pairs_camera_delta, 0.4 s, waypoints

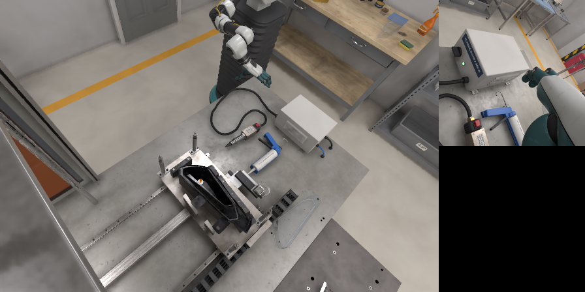R 168 -323 1211, -6 60 80, 98 17 -6, 96, tips 15 -36 106, 21 129 107, 4 131 108, -13 131 105, -30 123 86. Base. Camera 1182, 11 -50 -86

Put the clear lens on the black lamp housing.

position x=+0 y=-1 z=+0 thumb thumb_x=-1 thumb_y=+0 thumb_z=+0 index index_x=+0 index_y=+0 index_z=+0 middle middle_x=+0 middle_y=+0 middle_z=+0 ring ring_x=+0 ring_y=+0 ring_z=-1 little little_x=+0 little_y=+2 little_z=-3 | base forward=+14 left=+6 turn_left=-0.5
